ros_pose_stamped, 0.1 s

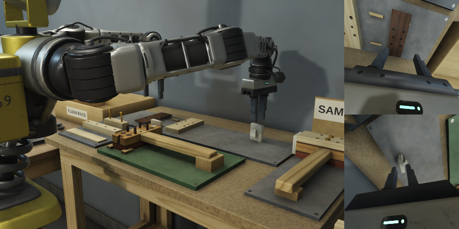R 615 -256 949, 0 0 -100, -98 20 0, 25. L 598 182 964, 0 0 -100, -1 100 0, 67. Base. Camera -303 -725 1220, 72 65 -26, 67 -75 -1
right_pose: {position: {x: 0.6148, y: -0.2563, z: 0.9486}, orientation: {x: -0.632, y: 0.775, z: -0.002, w: 0.000}}
right_gripper: {position: 0.0247}
left_pose: {position: {x: 0.5976, y: 0.1825, z: 0.9641}, orientation: {x: 0.006, y: -1.000, z: 0.001, w: 0.001}}
left_gripper: {position: 0.0674}
base: {forward: 0.0000, left: 0.0000, turn_left: 0.000}

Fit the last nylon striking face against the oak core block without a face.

right_pose: {position: {x: 0.6150, y: -0.2555, z: 0.9454}, orientation: {x: -0.633, y: 0.774, z: -0.003, w: 0.001}}
left_pose: {position: {x: 0.5975, y: 0.1825, z: 0.9639}, orientation: {x: 0.006, y: -1.000, z: 0.001, w: 0.001}}
base: {forward: -0.0001, left: 0.0000, turn_left: 0.000}
